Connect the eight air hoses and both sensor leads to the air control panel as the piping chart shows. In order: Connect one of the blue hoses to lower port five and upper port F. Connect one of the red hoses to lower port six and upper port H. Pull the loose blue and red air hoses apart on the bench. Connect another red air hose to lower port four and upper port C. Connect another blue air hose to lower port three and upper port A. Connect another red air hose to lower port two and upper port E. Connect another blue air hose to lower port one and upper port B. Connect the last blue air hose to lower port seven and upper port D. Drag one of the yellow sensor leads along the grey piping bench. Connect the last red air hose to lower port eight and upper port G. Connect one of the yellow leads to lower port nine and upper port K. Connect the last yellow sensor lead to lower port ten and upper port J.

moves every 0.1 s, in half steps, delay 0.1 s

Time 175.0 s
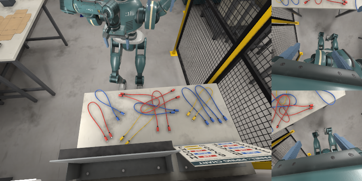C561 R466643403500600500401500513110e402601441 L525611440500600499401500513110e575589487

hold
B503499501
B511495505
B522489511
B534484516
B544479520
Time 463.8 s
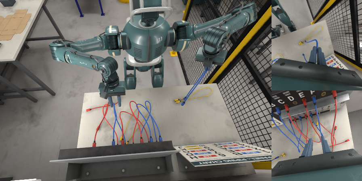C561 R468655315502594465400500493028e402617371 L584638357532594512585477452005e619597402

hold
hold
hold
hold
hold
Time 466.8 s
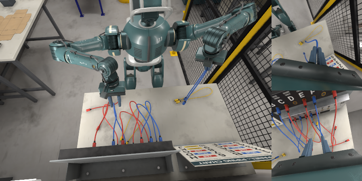C561 R468655315502594465400500493028e402617371 L584638357532594512585477452005e619597402

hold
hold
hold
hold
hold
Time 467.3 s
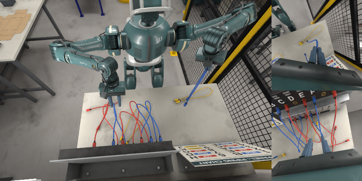C561 R468655315502594465400500493028e402617371 L584638357532594512585477452005e619597402

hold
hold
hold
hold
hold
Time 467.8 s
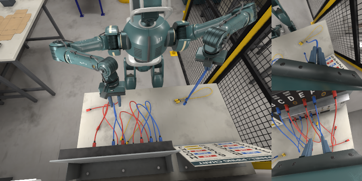C561 R468655315502594465400500493028e402617371 L584638357532594512585477452005e619597402

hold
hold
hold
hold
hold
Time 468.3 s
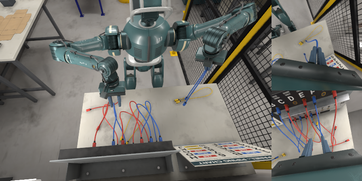C561 R468655315502594465400500493028e402617371 L584638357532594512585477452005e619597402

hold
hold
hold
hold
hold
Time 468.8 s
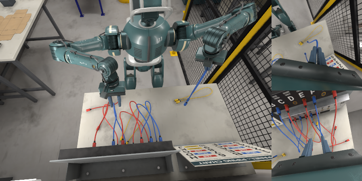C561 R468655315502594465400500493028e402617371 L584638357532594512585477452005e619597402

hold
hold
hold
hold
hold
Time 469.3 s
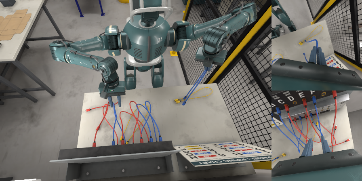C561 R468655315502594465400500493028e402617371 L584638357532594512585477452005e619597402

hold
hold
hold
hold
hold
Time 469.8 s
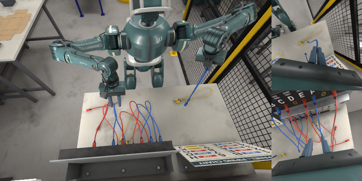C561 R468655315502594465400500493028e402617371 L584638357532594512585477452005e619597402

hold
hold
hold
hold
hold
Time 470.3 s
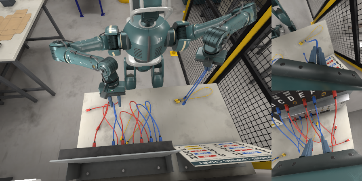C561 R468655315502594465400500493028e402617371 L584638357532594512585477452005e619597402

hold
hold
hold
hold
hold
